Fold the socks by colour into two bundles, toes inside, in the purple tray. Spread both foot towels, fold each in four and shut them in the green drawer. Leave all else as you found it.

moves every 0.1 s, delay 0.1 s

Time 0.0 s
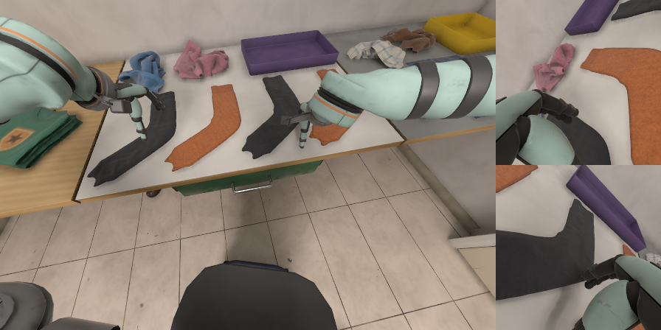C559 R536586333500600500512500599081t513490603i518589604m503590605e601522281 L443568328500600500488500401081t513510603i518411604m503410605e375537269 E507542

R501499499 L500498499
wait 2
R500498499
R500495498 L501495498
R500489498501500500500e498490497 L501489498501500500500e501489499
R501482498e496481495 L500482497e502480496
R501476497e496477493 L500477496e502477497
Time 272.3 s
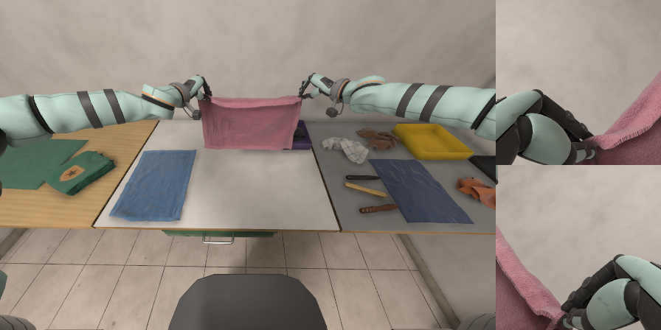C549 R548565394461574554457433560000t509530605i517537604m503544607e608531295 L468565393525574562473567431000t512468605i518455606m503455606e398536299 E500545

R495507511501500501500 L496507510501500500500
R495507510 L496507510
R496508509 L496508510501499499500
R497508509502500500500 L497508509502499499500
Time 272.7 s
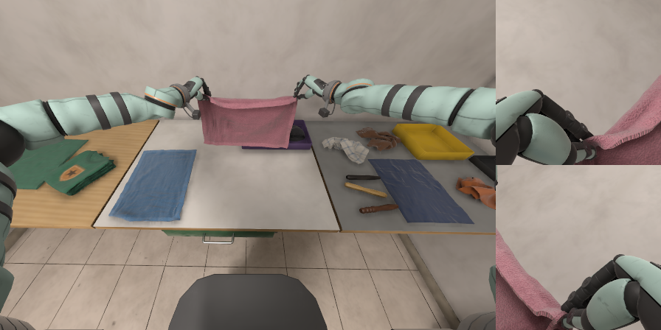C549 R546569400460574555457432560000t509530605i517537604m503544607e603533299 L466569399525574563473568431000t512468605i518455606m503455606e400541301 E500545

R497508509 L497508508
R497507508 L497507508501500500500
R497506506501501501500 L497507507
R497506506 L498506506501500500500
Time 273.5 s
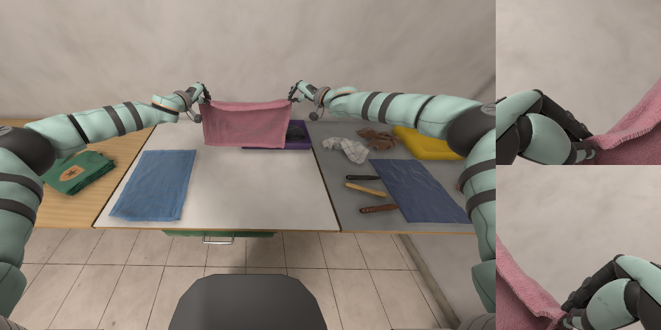C549 R544575407460572557458431558000t509530605i517537604m503544607e597538304 L464576405525572564474569433000t512468605i518455606m503455606e402547303 E500545

hold
L500498499
hold
R500499498
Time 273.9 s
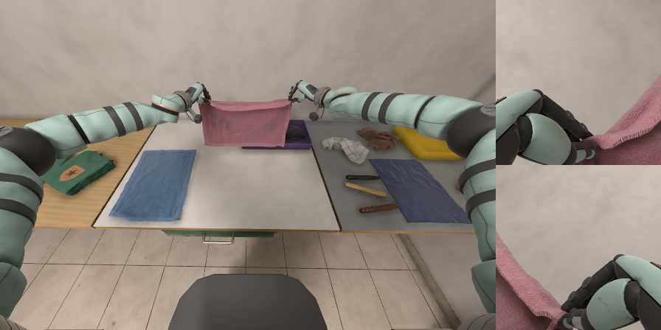C549 R544575407460572557458430558000t509530605i517537604m503544607e597538304 L464576406525572564474569433000t512468605i518455606m503455606e403548303 E500545

R501499498
hold
hold
hold
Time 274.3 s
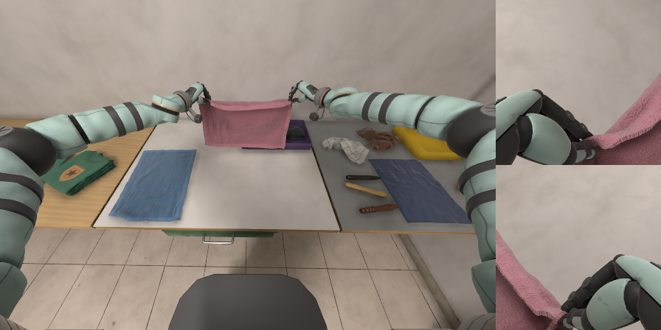C549 R544575407460572557458430558000t509530605i517537604m503544607e597538304 L464576406525572564474569433000t512468605i518455606m503455606e403548303 E500545

hold
hold
hold
R500508494499499500500 L500508495500501500500
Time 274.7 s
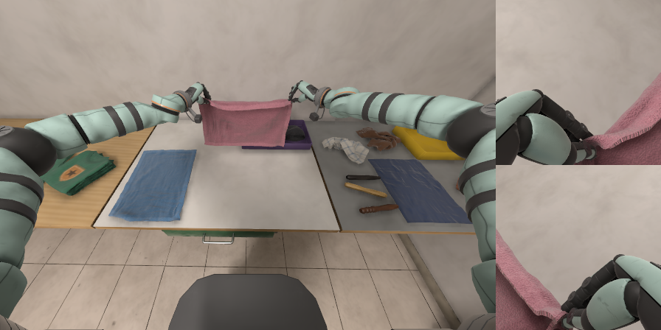C549 R544575407460572557458430558000t509530605i517537604m503544607e597538304 L464576406525572564474569433000t512468605i518455606m503455606e403548303 E500545

R500519490499498499500 L501518491499502500500
R500524489499498499500 L500523489498502500500
R500524487498497499500 L500524488498502501500e497512496
R500522485498497498500 L500522486498503501500
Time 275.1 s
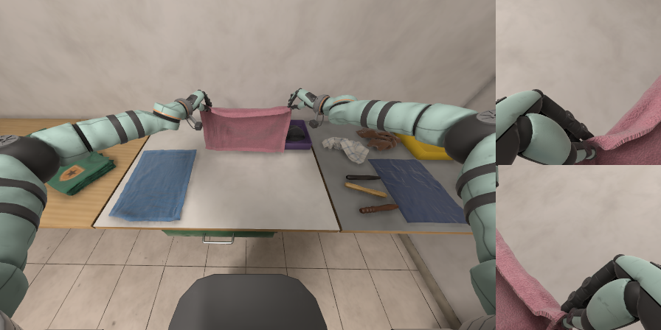C549 R544584403459574554456432559000t509530605i517538604m503544607e599543303 L464584402526574562472568432000t512468605i518455606m503455606e401553302 E500545

R500519484497497498500 L500519485497503501500
R500517483497497498500 L500518483496503502500
R500516482497496497500 L500516482496503502500
R500516481497496497500 L500515481497503501500
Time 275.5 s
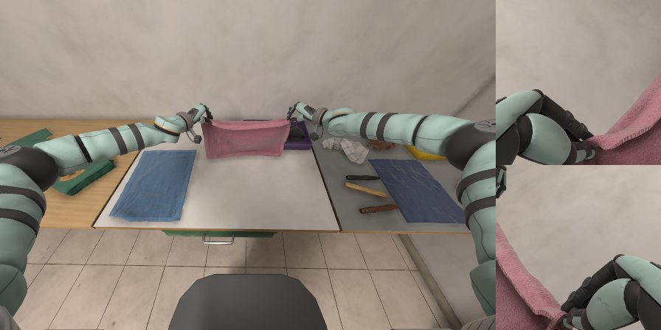C549 R544594397459577549451436559000t509530605i517538604m503544607e602545301 L464594396527577557467564430000t512468605i518455606m503455606e398556299 E500545

R500515480497496498500e502497499 L500515481496504501500
R500515479497496497500e502496499 L500515480496504502500
R500513479497495496500e503497498 L500514480496503503500
R500513478496495497500e503497498 L501513479496504503500
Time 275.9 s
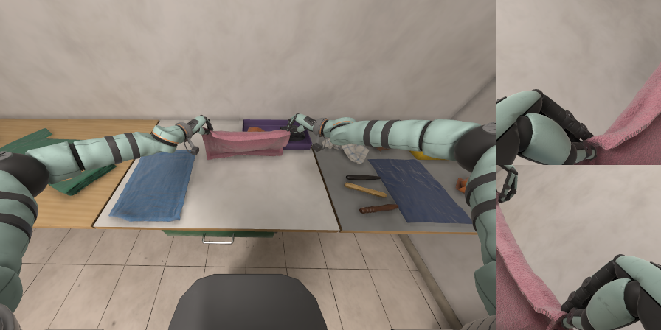C549 R544601388460581543444441559000t509530605i517538604m503544607e605544300 L464601387528581552462559429000t512468605i518455606m503455606e394557297 E500545

R500514478496495497500 L501513478495504502500
R500514478497495496500 L500513478495504502500
R500513478497495496500 L500513478495504503500
R500513478496495496500t510544472 L500514478495504503500
